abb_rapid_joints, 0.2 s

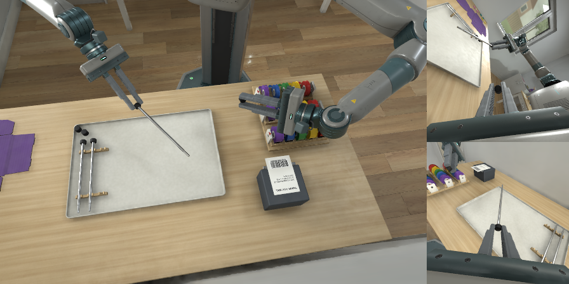R joints 83 56 -89 124 -104 41 8, 587 -111 124, 36 64 -68, 89 -46 3, 18. L joints 78 68 -95 104 -18 61 -31, 493 211 150, -17 -95 -26, -42 -17 89, 19. Torso joints 653. Base. Camera 948 240 786, -42 -11 -90, -29 96 2
T_ROB_R: MoveAbsJ [82.8,56.1,-89.0,123.9,-103.9,41.1,8.2], vmax, fine, tool0;
T_ROB_R: g_MoveTo 18.3;
T_ROB_L: MoveAbsJ [78.1,68.4,-94.8,104.2,-18.0,60.7,-30.7], vmax, fine, tool0;
T_ROB_L: g_MoveTo 18.8;
Set_torso [653.4];
Set_base [0.0,0.0,0.0];

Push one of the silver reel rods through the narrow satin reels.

T_ROB_R: MoveAbsJ [83.4,52.3,-89.4,122.5,-87.7,42.3,-13.0], vmax, fine, tool0;
T_ROB_R: g_MoveTo 0.0;
T_ROB_L: MoveAbsJ [77.2,75.8,-97.2,107.9,-13.5,60.3,-20.7], vmax, fine, tool0;
T_ROB_L: g_MoveTo 0.0;
